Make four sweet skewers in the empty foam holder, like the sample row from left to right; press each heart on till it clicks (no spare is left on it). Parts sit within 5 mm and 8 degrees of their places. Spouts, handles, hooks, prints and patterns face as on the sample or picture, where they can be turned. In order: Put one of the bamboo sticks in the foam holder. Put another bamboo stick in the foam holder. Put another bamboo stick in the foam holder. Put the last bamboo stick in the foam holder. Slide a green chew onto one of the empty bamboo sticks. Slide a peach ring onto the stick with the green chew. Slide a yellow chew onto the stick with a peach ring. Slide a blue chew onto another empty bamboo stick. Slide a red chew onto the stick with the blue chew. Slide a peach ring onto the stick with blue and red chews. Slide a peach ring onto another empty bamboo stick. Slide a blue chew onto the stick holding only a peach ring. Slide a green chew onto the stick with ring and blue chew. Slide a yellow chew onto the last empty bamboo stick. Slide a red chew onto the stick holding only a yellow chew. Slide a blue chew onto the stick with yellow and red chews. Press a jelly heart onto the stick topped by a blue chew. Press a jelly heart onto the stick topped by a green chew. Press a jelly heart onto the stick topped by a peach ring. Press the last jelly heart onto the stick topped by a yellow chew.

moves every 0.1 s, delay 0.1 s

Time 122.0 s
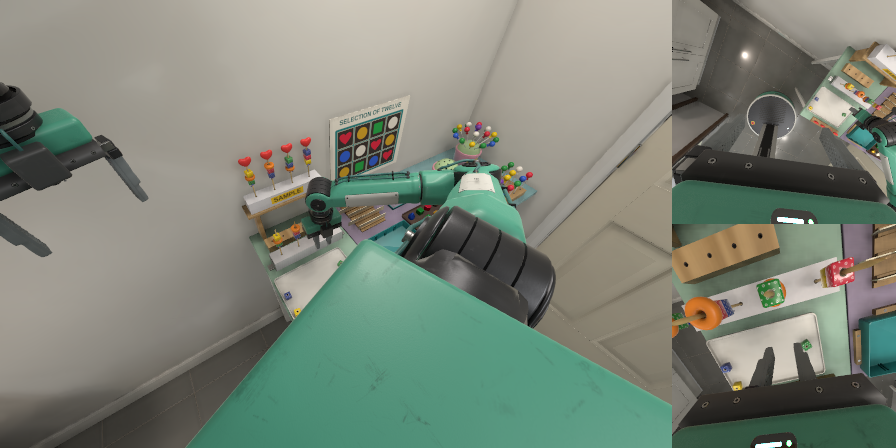C549 R490673366500600501590499544029e581604357 L423568304501600500560500580110e380525222

R466513457500507500500
R466513458500506500500
R467513458500506500500
R467515459500507500500
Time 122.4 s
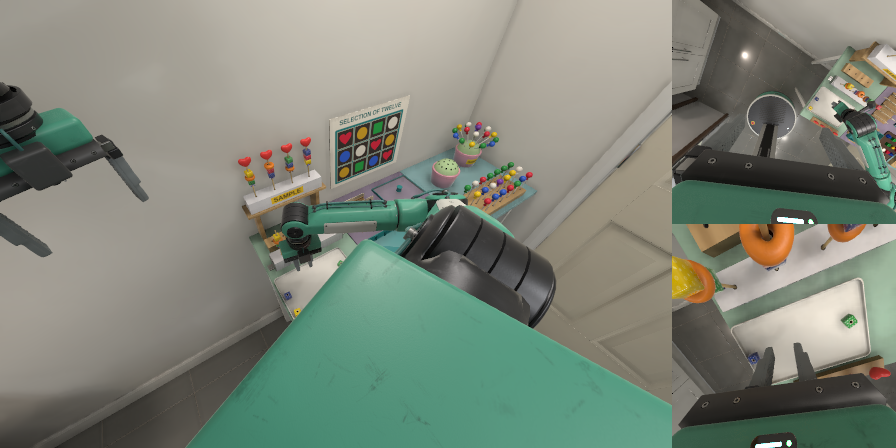C549 R475679349501600500594499535029e568621352 L423568304501600500560500580110e380525222

R470517462500507500500
R479519471500505501500
R489518482500503501500
R496512492500502500500
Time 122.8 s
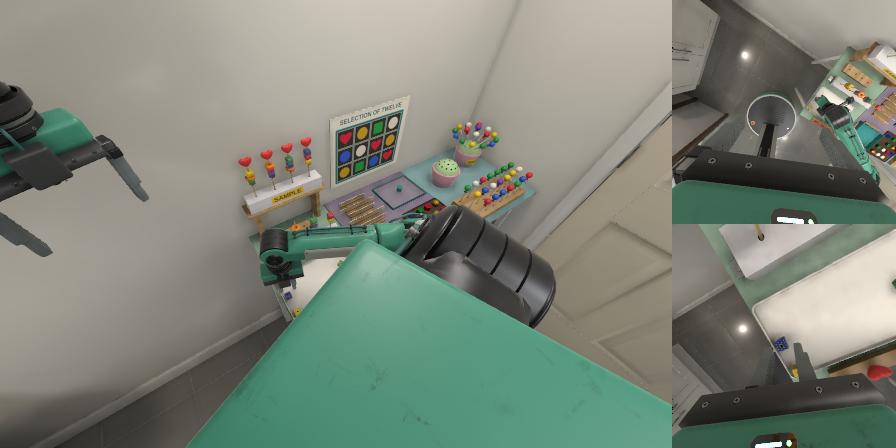C549 R466686337500600500596500527029e559632346 L424568304501600500560500580110e380525223

R499504497
hold
hold
R501501500500493501500
